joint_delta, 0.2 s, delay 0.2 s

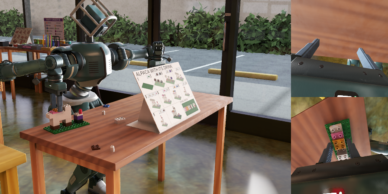R joints 120 95 -108 115 -87 103 -66, 324 -457 102, -1 0 -100, -100 7 1, 41. L joints 113 94 -96 137 102 -104 44, 269 351 117, -1 0 -100, 0 -100 0, 110. Torso joints 220. Base. Camera 1520 -1263 503, -62 74 -24, 77 64 1

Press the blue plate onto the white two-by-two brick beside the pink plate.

R512470533513537533534500 L499501500500499500499500 B500500500
